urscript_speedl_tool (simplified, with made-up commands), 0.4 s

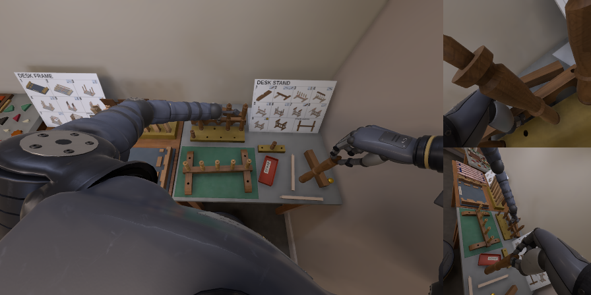R 304 381 169, -6 100 7, -66 -9 75, 0, tips 15 39 124, 16 60 126, 7 44 67, -10 41 60, -21 40 54. L -17 736 576, 0 100 3, -2 3 -100, 19, tips 15 -30 124, 24 -63 125, 6 -63 125, -10 -42 56, -22 -41 51. Base. Head 27 62. Camera 801, 0 88 47, 100 0 0

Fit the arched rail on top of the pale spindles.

right: speedl(in_tool([0.000, 0.000, 0.000, 0.00, 0.00, 0.00]), a=5)
right: rq_move(255)
right: set_thumb([0.000, 0.000, 0.000])
right: set_index([0.000, 0.000, 0.000])
right: set_middle([0.000, 0.000, 0.000])
right: set_ring([0.000, 0.000, 0.000])
right: set_little([0.000, 0.000, 0.000])
left: speedl(in_tool([0.017, -0.043, -0.199, -0.03, 0.03, 0.00]), a=5)
left: rq_move(245)
left: set_thumb([0.000, 0.000, 0.000])
left: set_index([0.000, 0.000, 0.000])
left: set_middle([0.000, 0.000, 0.000])
left: set_ring([0.000, 0.000, 0.000])
left: set_little([0.000, 0.000, 0.000])
set_base([0.000, 0.000, 0.000])
set_head([0.00, 0.00])
